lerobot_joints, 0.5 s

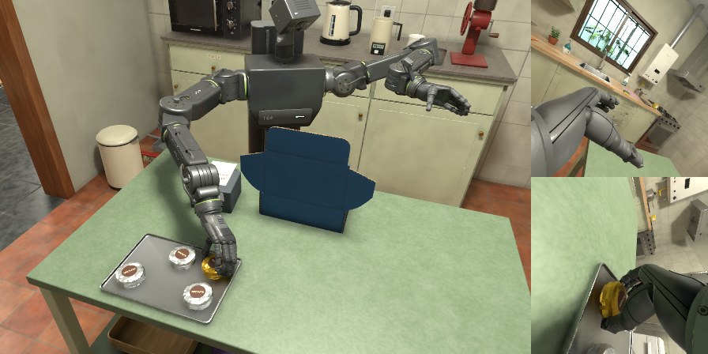R joints 95 36 -104 57 91 -34 -29, 748 -273 23, 39 -32 -87, 70 71 6, 59, tips 13 5 105, 17 76 105, 3 76 105, -10 71 102, -23 72 92. L joints 8 108 8 138 -151 73 -11, 497 367 274, 96 -18 -21, -21 -97 -10, 81, tips 13 10 103, 18 -89 104, 3 -89 105, -11 -90 102, -24 -88 86. Torso joints 571. Base. Camera 1372 -254 697, -81 12 -57, 14 99 2
{"right_j1.pos": 95.4, "right_j2.pos": 35.9, "right_j3.pos": -104.3, "right_j4.pos": 57.3, "right_j5.pos": 90.7, "right_j6.pos": -34.5, "right_j7.pos": -29.3, "right_grip.pos": 73, "right_thumb_x.pos": 13.0, "right_thumb_y.pos": 5.0, "right_thumb_z.pos": 104.7, "right_index_x.pos": 17.3, "right_index_y.pos": 76.1, "right_index_z.pos": 105.4, "right_middle_x.pos": 3.0, "right_middle_y.pos": 76.3, "right_middle_z.pos": 105.4, "right_ring_x.pos": -10.3, "right_ring_y.pos": 71.5, "right_ring_z.pos": 102.4, "right_little_x.pos": -23.3, "right_little_y.pos": 72.1, "right_little_z.pos": 91.6, "left_j1.pos": 8.1, "left_j2.pos": 107.9, "left_j3.pos": 7.7, "left_j4.pos": 137.7, "left_j5.pos": -150.9, "left_j6.pos": 73.3, "left_j7.pos": -11.0, "left_grip.pos": 100, "left_thumb_x.pos": 12.6, "left_thumb_y.pos": 10.3, "left_thumb_z.pos": 103.3, "left_index_x.pos": 17.8, "left_index_y.pos": -89.0, "left_index_z.pos": 104.3, "left_middle_x.pos": 3.3, "left_middle_y.pos": -89.5, "left_middle_z.pos": 105.3, "left_ring_x.pos": -10.6, "left_ring_y.pos": -90.1, "left_ring_z.pos": 102.1, "left_little_x.pos": -23.6, "left_little_y.pos": -87.9, "left_little_z.pos": 85.7, "t1.pos": 570.7, "forward.pos": 0.0, "left.pos": 0.0, "turn_left.pos": 0.0}

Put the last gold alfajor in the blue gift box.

{"right_j1.pos": 109.4, "right_j2.pos": 47.9, "right_j3.pos": -113.0, "right_j4.pos": 84.6, "right_j5.pos": 72.8, "right_j6.pos": -39.6, "right_j7.pos": -3.2, "right_grip.pos": 54, "right_thumb_x.pos": 12.8, "right_thumb_y.pos": 18.6, "right_thumb_z.pos": 104.0, "right_index_x.pos": 16.9, "right_index_y.pos": 66.7, "right_index_z.pos": 105.5, "right_middle_x.pos": 3.1, "right_middle_y.pos": 72.2, "right_middle_z.pos": 105.3, "right_ring_x.pos": -10.3, "right_ring_y.pos": 71.3, "right_ring_z.pos": 102.4, "right_little_x.pos": -23.3, "right_little_y.pos": 72.2, "right_little_z.pos": 91.6, "left_j1.pos": 8.3, "left_j2.pos": 107.9, "left_j3.pos": 7.8, "left_j4.pos": 137.7, "left_j5.pos": -150.7, "left_j6.pos": 73.3, "left_j7.pos": -11.1, "left_grip.pos": 100, "left_thumb_x.pos": 12.6, "left_thumb_y.pos": 10.3, "left_thumb_z.pos": 103.3, "left_index_x.pos": 17.8, "left_index_y.pos": -89.0, "left_index_z.pos": 104.3, "left_middle_x.pos": 3.3, "left_middle_y.pos": -89.5, "left_middle_z.pos": 105.3, "left_ring_x.pos": -10.6, "left_ring_y.pos": -90.1, "left_ring_z.pos": 102.1, "left_little_x.pos": -23.6, "left_little_y.pos": -87.9, "left_little_z.pos": 85.7, "t1.pos": 570.0, "forward.pos": 0.0, "left.pos": 0.0, "turn_left.pos": 0.0}
